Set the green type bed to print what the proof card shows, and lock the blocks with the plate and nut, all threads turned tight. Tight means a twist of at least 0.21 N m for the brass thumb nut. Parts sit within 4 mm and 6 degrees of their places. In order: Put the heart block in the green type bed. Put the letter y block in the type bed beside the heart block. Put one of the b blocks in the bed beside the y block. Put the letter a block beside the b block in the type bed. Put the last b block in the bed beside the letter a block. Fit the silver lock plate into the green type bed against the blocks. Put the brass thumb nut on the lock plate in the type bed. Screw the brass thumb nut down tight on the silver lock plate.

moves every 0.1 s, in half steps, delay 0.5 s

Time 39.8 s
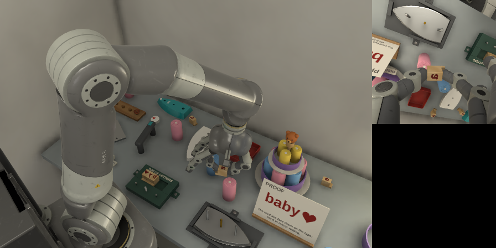C544 R512702408488599502402488514022t500477676i530595676m500523678r470595676e460574357

R400554544499432502500
R409552540499438502500
R424546532499450502500
R448540522501466502500
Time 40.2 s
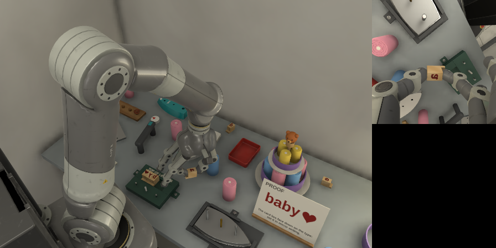C544 R489713417487599494409485461022t500477676i530595676m500523678r470595676e464575360

R469534512501480502500
R488518505
hold
R500500500
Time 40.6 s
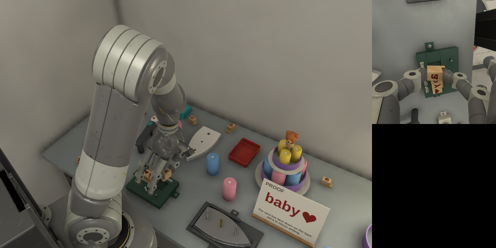C544 R468726426491599486439483422022t500477676i530595676m500523678r470595676e477581371

R500500500500500500500
hold
hold
R501502502
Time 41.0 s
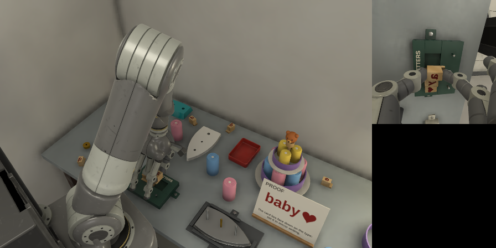C544 R466729427491599486444483419022t500477676i530595676m500523678r470595676e481583376

R503508505
R501520502499500502500
R500528500
R500528500
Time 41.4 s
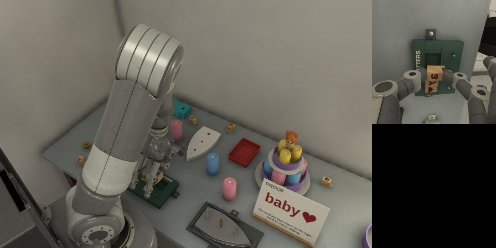C544 R466729427491599486444483419022t500477676i530595676m500523678r470595676e481583376

R500520500
R500512500
R499506502502500499500
R498504501506500495500
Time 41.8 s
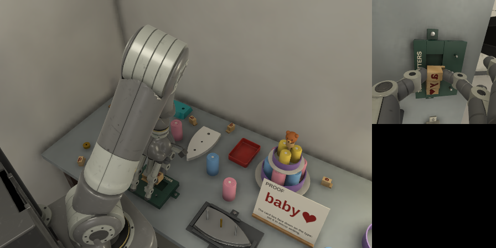C544 R466734427490598486444482419022t500477676i530595676m500523678r470595676e485586379

R494502500510498493500
R494502498510500493500
R497504497508500494500
R499504498505500497500t500513495m500476490
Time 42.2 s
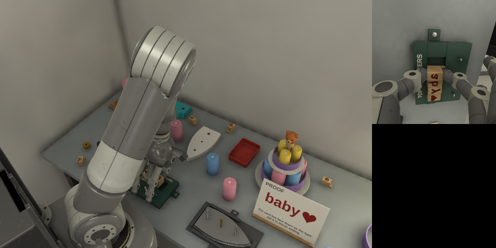C544 R466736427490599486444483419022t500477676i530595676m500523678r470595676e486588381

hold
hold
Rt500510497m500482494
Rt500503499m500494498
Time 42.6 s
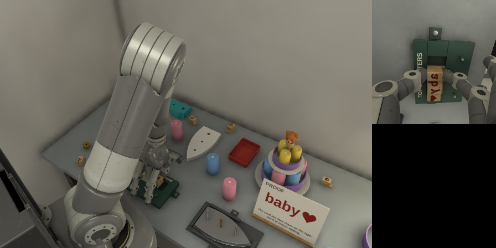C544 R465737427496600493444492418022t500477676i530595676m500523678r470595676e481585380

Rt500499500m500501500
R500502500t500498500m500502500
Rt500496500m500502500
Rt500495500m500502499
hold
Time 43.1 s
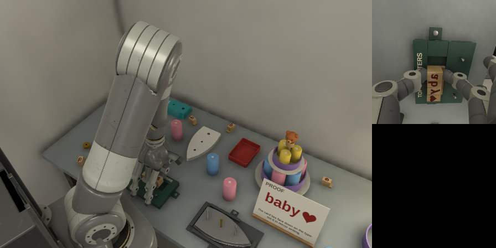C544 R465737427496600494444493418022t500477675i530595676m500523678r470595676e480584380

Rt500495501m500501500
Rm500500501
Rt500496501m500499500
Rt500496501m500499500
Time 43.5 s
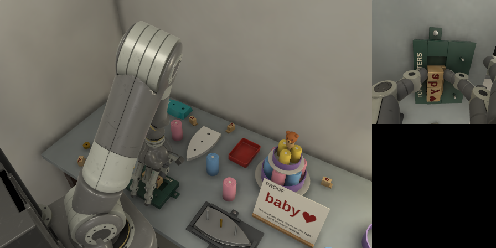C544 R465737427496600494444492418027t500476675i530595676m500526678r470595676e480584380

hold
Rt500496501
R500498500t500493502i500507497m500501500r500507497
R500482500t500492502i500516491m500502500r500516491
R496466501500504500500i500517490r500517490
R477462508500524500500t500499500i500516490r500516490
R456466516500544500500t500502499i500514490r500514490
R439470524500558500500t500503499i500511491r500511491
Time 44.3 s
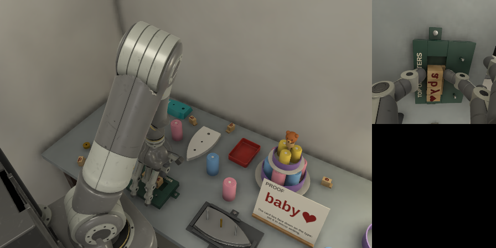C544 R465737427495600494444492418031t500473675i530595676m500527678r470595676e480584380

R430474525500566500500i500508494r500508494
R426476526500570500500
R425480528500570500500
R427480529500570500500
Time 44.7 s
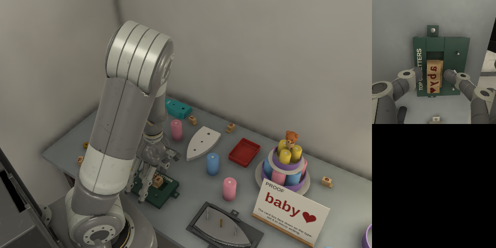C544 R461730428495600495434493425039t500466677i530614665m500528678r470614665e473580376

R428482527499570502500
R426482526501572502500
R428482527502570501500
R428484527500568500500i500500499r500500499
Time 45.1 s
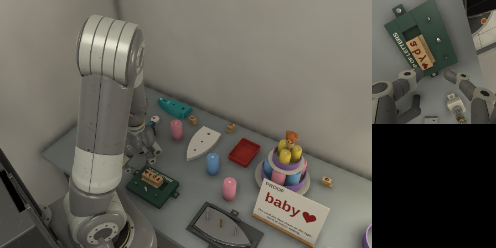C544 R444724435494600498404494474037t500469676i530624657m500529678r470624657e461577377

R428486525500568500500
R430488525500568500500i500501499r500501499
R430492525499568502500
R432496526499566502500
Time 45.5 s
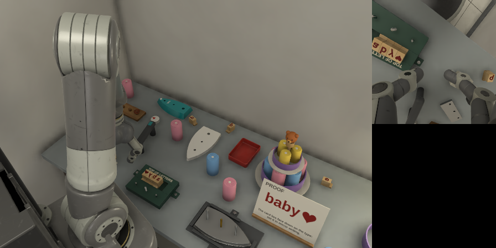C544 R430720440494600501402494521037t500469676i530624657m500529678r470624657e452576378

R433500524500564500500
R433510524500564500500
R433520524502564501500
R439536524502560501500
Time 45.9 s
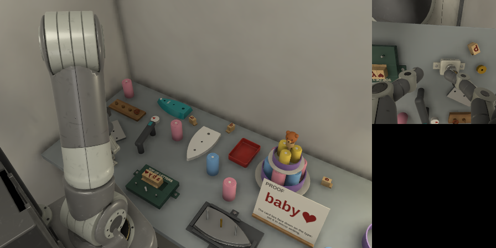C544 R412717446496600504430494572037t500469676i530625656m500529678r470625656e446576383

R449554518502550501500
R463564512500536500500
R481556507500518500500
R495536503502506501500
